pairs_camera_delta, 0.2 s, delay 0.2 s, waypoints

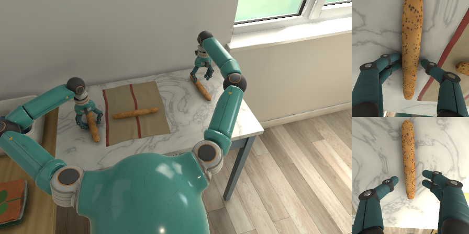R 137 -210 1278, 0 67 75, 91 -30 27, 50, tips 0 -34 146, 12 33 147, -12 33 147. L -407 30 1144, 1 67 74, 91 -31 28, 44, tips 0 31 146, 12 -30 147, -12 -30 147. Base. Camera 1748, 0 -67 -75

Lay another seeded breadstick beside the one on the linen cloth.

R: position x=+0 y=+0 z=+0 rotation rx=+0.3 ry=+0.2 rz=-0.2 grip=+1 thumb thumb_x=+0 thumb_y=+0 thumb_z=+0 index index_x=+0 index_y=+0 index_z=+1 middle middle_x=+0 middle_y=+0 middle_z=+0 | L: position x=+0 y=+0 z=+0 rotation rx=+0.0 ry=+0.3 rz=-0.2 grip=-28 thumb thumb_x=+0 thumb_y=-12 thumb_z=+0 index index_x=+0 index_y=+11 index_z=+0 middle middle_x=+0 middle_y=+12 middle_z=+0 | base forward=+0 left=+0 turn_left=+0.0
